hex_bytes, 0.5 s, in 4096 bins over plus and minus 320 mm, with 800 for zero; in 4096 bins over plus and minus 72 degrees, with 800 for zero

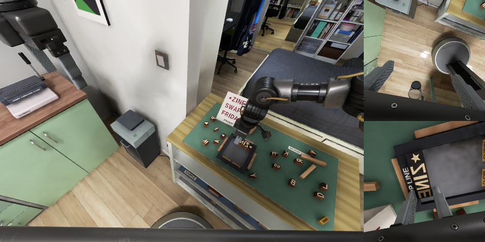R 275 592 377, -1 100 0, -61 -1 -79, 30. L -266 180 286, 0 100 0, 85 0 -53, 110. Camera 629, 0 77 64, 100 0 0

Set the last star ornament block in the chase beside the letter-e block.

73A83E76C8007FE8DBA8B800800800800800800000
